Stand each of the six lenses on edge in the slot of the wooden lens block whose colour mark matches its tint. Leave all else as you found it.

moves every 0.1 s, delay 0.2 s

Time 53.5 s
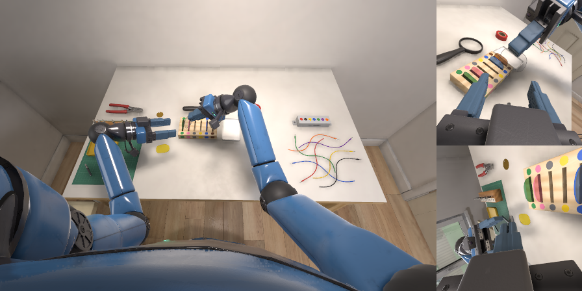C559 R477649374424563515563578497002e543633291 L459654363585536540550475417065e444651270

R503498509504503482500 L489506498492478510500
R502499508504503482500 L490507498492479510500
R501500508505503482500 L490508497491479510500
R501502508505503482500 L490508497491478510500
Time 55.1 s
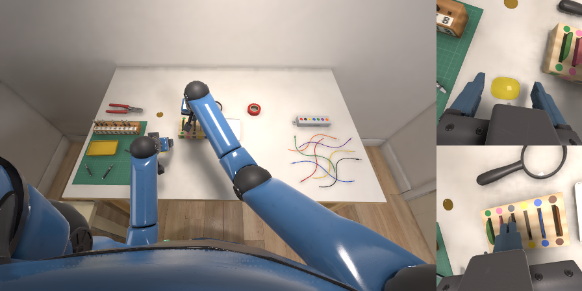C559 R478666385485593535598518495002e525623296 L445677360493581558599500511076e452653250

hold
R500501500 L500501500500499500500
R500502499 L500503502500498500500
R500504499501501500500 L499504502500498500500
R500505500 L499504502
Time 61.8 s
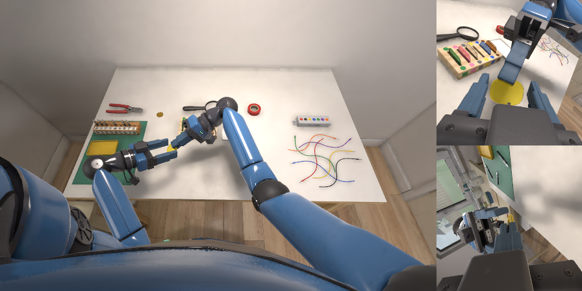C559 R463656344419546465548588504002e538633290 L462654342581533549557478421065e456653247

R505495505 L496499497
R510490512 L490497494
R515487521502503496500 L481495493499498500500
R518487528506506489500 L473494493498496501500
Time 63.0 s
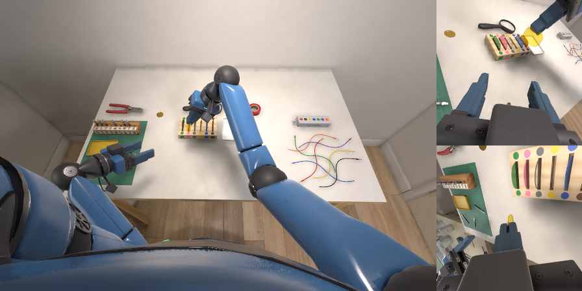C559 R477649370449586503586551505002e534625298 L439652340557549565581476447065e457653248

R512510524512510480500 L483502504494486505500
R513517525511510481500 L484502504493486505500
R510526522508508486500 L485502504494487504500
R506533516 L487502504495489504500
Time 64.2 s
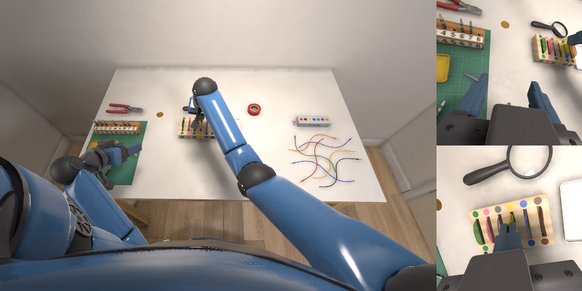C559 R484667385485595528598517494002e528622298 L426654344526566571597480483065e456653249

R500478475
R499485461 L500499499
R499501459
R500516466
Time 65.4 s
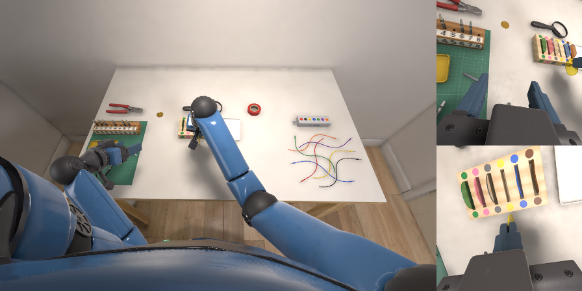C559 R484667365485595528598517494002e531635283 L426654344526566571597480483065e456653249

R500494527
R501497534
R501500533
R501502528
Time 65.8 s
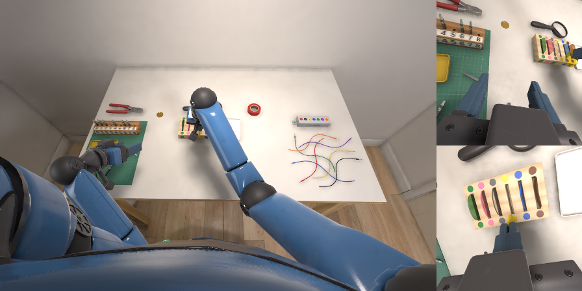C559 R484665376485595528598517494002e529629291 L426654344526566571597480483065e456653249

R501504519
R500505510
R500503504
hold
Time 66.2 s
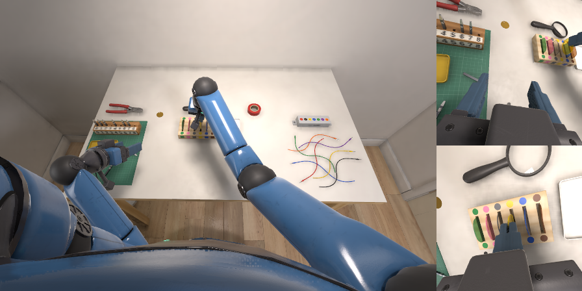C559 R484667384485595528598517494002e528623297 L426654344526566571597480483065e456653249

hold
R500500500
R500501501
R500503501
R500505501
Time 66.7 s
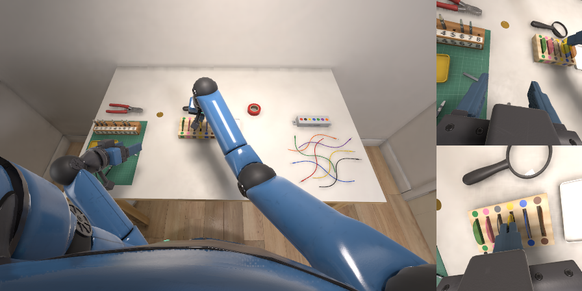C559 R484667385485595528598517494002e528622298 L426654344526566571597480483065e456653249

R500505500
R500505500
R500505499
R500505500
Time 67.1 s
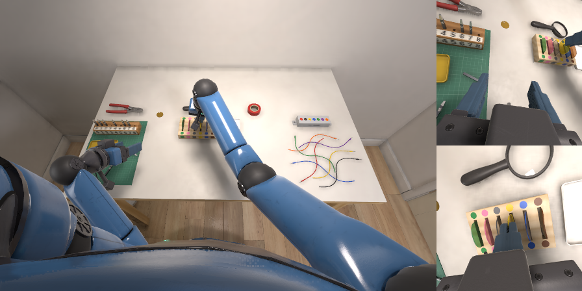C559 R484669385485595528598517494002e528622298 L426654344526566571597480483065e456653249

R500505500
R500505500
R500505500
R500505500
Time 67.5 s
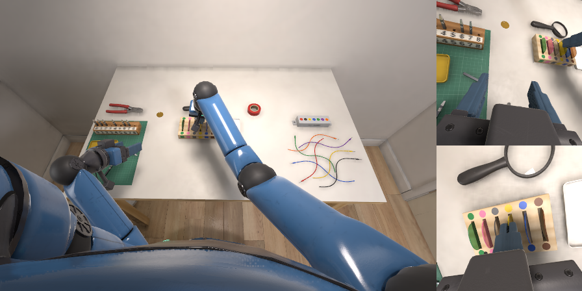C559 R484672385485595528598517494002e528623297 L426654344526566571597480483065e456653249

R500505499
R500503499
hold
hold
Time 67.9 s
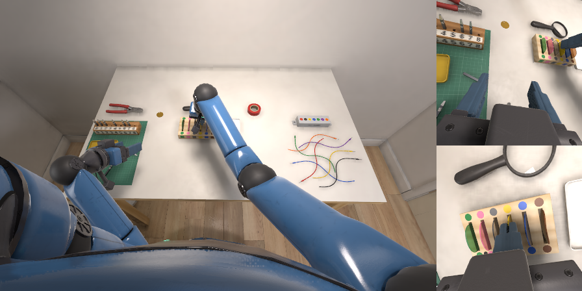C559 R484673385485595528598517494002e528623297 L426654344526566571597480483065e456653249

R500502500500499500511
hold
hold
hold
R501494500
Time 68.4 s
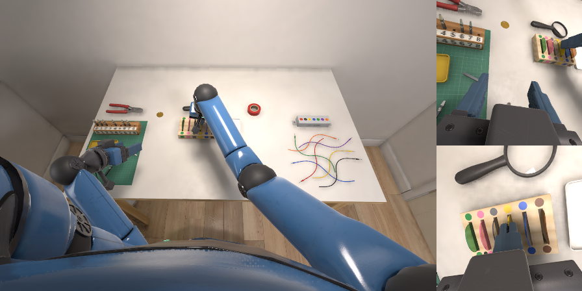C559 R484674385485595528598517495013e529623297 L426654344526566571597480483065e456653249

R502485499
R506474498
R512465498
R521462496500500500540
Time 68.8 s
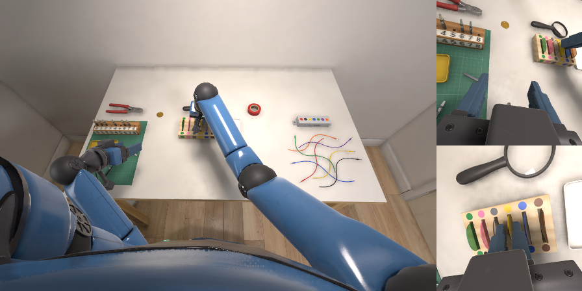C559 R485670385485595528598517495013e529623297 L426654344526566571597480483065e456653249

R531466493499501500540
R536475491499500500540
R536486491500500500540
R530496492500500500540
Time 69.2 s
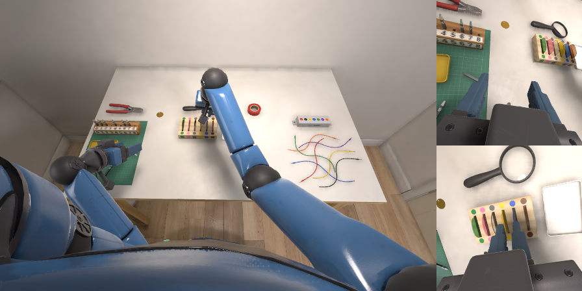C559 R496654383485595528598518494013e535626296 L426654344526566571597480483065e456653249

R521501494499500500529
R513502496
hold
hold
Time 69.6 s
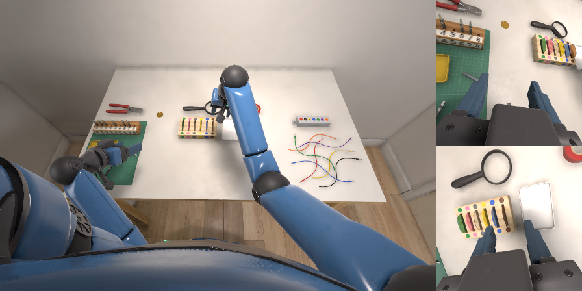C559 R507652380484595528598518495053e539630294 L426654344526566571597480483065e456653249

hold
hold
hold
hold
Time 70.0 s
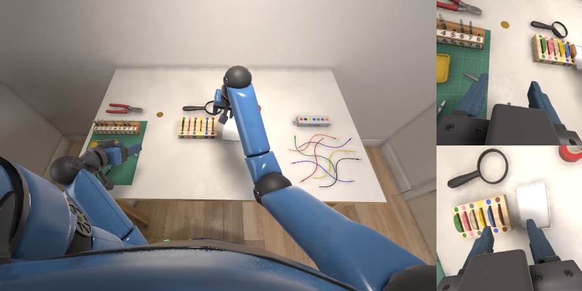C559 R508653380484595528598518494055e540630294 L426654344526566571597480483065e456653249

hold
hold
hold
hold
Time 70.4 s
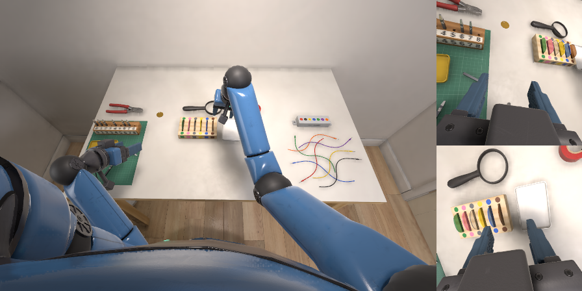C559 R508653380484595528598518494055e540630294 L426654344526566571597480483065e456653249

hold
hold
hold
hold
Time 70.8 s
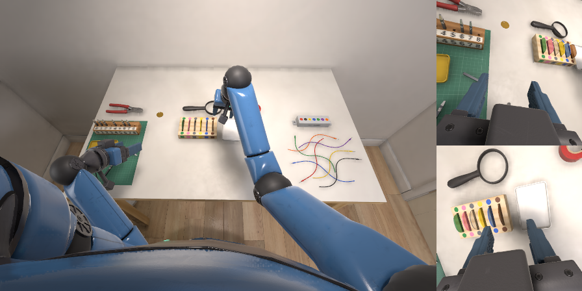C559 R508653380484595528598518494055e540630294 L426654344526566571597480483065e456653249

done
